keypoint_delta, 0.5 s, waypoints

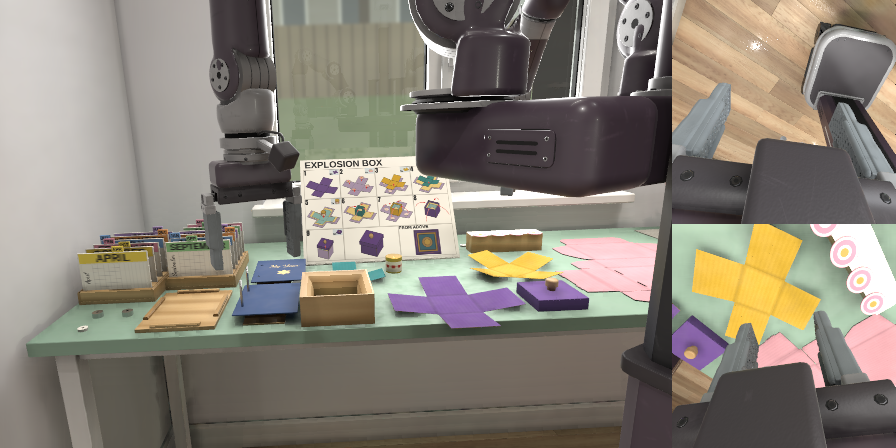R 423 182 1092, 0 100 -1, 44 0 90, 54. L -111 169 565, 0 100 0, 89 0 45, 94. Base. Camera 375, -1 23 97, 100 3 0

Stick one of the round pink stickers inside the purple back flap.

R470578574516500494486500505 L500500501
